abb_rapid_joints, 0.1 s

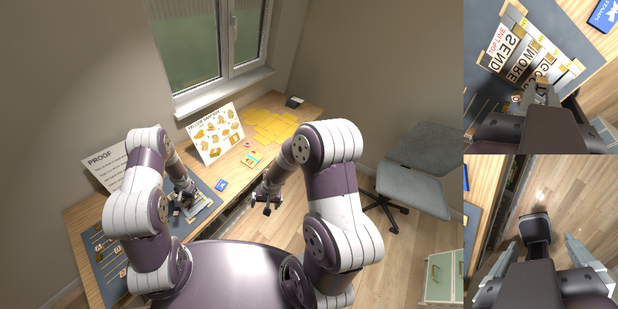R joints -15 19 20 127 0 15 15, 330 -117 179, 0 0 -100, 0 -100 0, 94. L joints 12 26 42 101 2 12 -25, 372 254 92, 0 -1 -100, -19 -98 1, 24. Torso joints 758. Base. Camera 21 7 853, 67 5 -74, 8 -100 0
T_ROB_R: MoveAbsJ [-14.9,18.5,19.5,127.3,0.0,14.8,14.9], vmax, fine, tool0;
T_ROB_R: g_MoveTo 94.0;
T_ROB_L: MoveAbsJ [12.0,25.7,41.6,100.8,1.5,12.2,-24.7], vmax, fine, tool0;
T_ROB_L: g_MoveTo 23.9;
Set_torso [758.4];
Set_base [0.0,0.0,0.0];

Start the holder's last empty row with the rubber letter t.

T_ROB_R: MoveAbsJ [-14.9,18.5,19.5,127.3,0.0,14.7,14.9], vmax, fine, tool0;
T_ROB_L: MoveAbsJ [13.6,22.6,44.7,105.2,1.5,7.9,-45.7], vmax, fine, tool0;
T_ROB_L: g_MoveTo 11.9;
Set_base [-0.1,0.0,0.0];
